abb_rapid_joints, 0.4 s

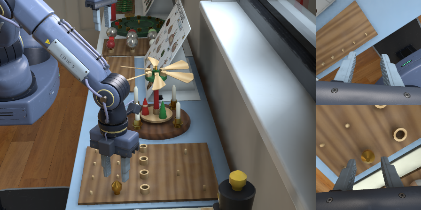R joints 55 35 17 89 -34 48 -81, 390 -529 67, 0 0 -100, 86 -50 0, 40. L joints -27 12 1 117 -20 63 -1, 338 109 252, 0 0 -100, -64 -76 0, 40. Torso joints 505. Base. Camera 442 -1519 743, 5 90 -44, 100 -6 -1
T_ROB_R: MoveAbsJ [54.8,35.2,17.0,89.2,-34.0,47.8,-80.6], vmax, fine, tool0;
T_ROB_R: g_MoveTo 40.4;
T_ROB_L: MoveAbsJ [-27.0,11.8,1.1,116.5,-20.0,62.9,-1.1], vmax, fine, tool0;
T_ROB_L: g_MoveTo 40.0;
Set_torso [504.6];
Set_base [0.0,0.0,0.0];

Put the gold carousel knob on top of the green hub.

T_ROB_R: MoveAbsJ [55.5,39.0,16.6,89.2,-36.7,44.4,-78.8], vmax, fine, tool0;
T_ROB_L: MoveAbsJ [-27.0,11.9,1.1,116.6,-20.1,62.9,-1.1], vmax, fine, tool0;
Set_base [0.0,-0.2,0.0];
